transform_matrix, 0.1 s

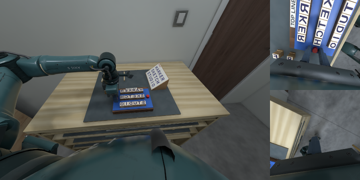R 353 -431 160, 1 0 -100, -56 -83 -1, 0. L 390 183 56, 1 -1 -100, -95 -30 -1, 26. Base. Head 12 46. Camera 108 17 435, 68 15 -72, 21 -98 0
right matrix: 0.826 -0.563 0.010 0.353 -0.563 -0.826 0.001 -0.431 0.008 -0.006 -1.000 0.160; gripper: 0.000
left matrix: 0.300 -0.954 0.009 0.390 -0.954 -0.300 -0.007 0.183 0.009 -0.007 -1.000 0.056; gripper: 0.026
base: 0.000 0.000 0.000
head: 0.215 0.798

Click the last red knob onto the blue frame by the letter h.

right matrix: 0.826 -0.563 0.010 0.353 -0.563 -0.826 0.001 -0.431 0.008 -0.006 -1.000 0.159
left matrix: 0.304 -0.953 0.009 0.389 -0.953 -0.304 -0.007 0.184 0.009 -0.007 -1.000 0.063; gripper: 0.031
